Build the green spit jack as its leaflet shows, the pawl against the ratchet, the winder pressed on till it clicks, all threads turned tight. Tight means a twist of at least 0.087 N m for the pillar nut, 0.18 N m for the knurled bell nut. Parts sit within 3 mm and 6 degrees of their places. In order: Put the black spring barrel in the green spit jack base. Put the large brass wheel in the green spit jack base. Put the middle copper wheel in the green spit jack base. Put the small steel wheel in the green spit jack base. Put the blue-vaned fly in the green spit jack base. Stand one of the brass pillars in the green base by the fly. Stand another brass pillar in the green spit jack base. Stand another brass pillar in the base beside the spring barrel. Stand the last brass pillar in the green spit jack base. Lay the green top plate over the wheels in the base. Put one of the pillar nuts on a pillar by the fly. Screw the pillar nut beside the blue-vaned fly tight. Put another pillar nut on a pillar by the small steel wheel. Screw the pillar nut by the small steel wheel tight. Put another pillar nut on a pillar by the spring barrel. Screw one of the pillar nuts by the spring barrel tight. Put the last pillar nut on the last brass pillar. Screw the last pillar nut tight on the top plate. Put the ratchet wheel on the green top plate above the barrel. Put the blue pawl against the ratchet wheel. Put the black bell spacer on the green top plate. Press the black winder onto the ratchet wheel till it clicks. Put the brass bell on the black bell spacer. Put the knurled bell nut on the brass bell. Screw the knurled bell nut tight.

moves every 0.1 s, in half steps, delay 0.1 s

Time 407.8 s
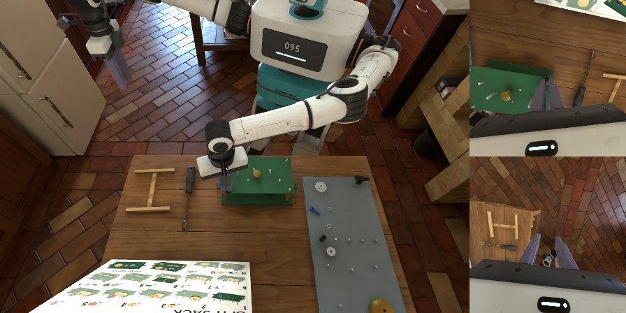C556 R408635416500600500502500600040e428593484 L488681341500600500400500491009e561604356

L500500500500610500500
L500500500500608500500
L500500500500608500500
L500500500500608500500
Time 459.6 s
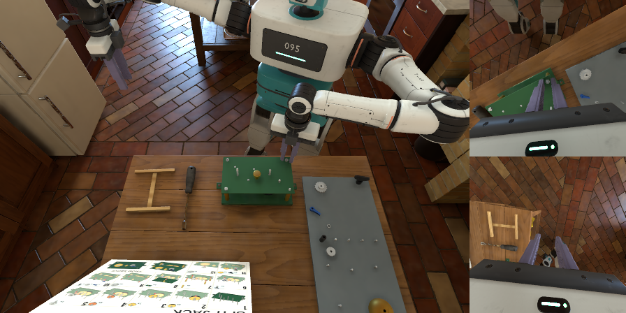C556 R408635416500600500502500600040e428593484 L539675367500600500594500466018e610603342

L517440469501482499500e528470509
L529458452501472499500
L533488442500468500500
L535512438500466500500
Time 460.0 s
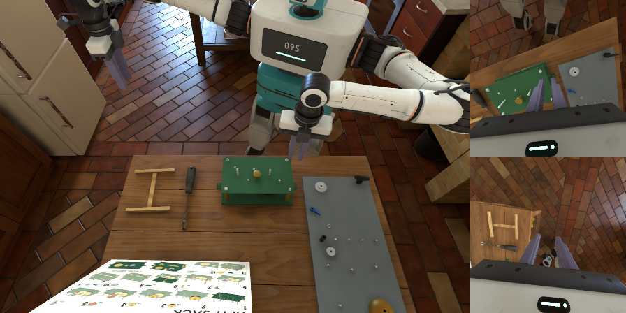C556 R408635416500600500502500600040e428593484 L545666357500600500599500484018e619600344

L536526440499464499500
L536528440499464499500
L538526438500464500500
L536526437500464500500
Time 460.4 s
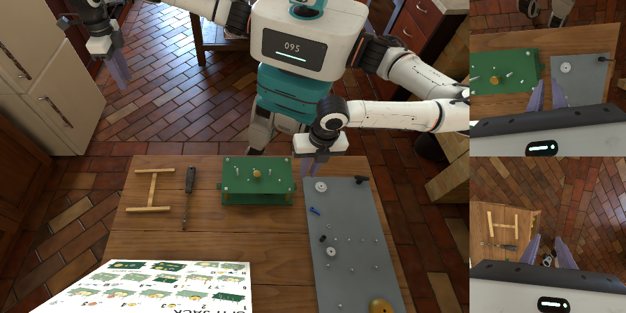C556 R408635416500600500502500600040e428593484 L553672344500600501599500511018e628604345

L535528438499464499500e530510507
L536528440499464499500e527510507
L536526440497464500500e524510507
L536526440499466501500
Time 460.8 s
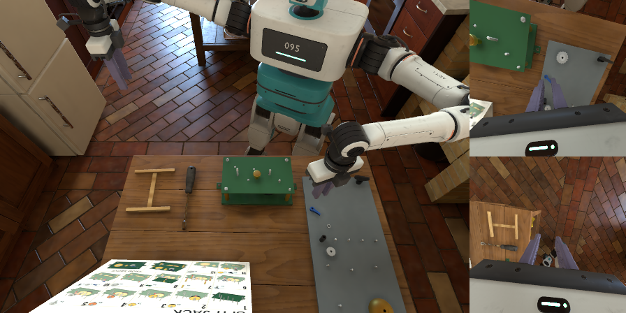C556 R408635416500600500502500600040e428593484 L561678330500600500592500539018e634607347

L533524442500468500500
L530526448499470499500
L523534458497476500500
L517544469499482501500
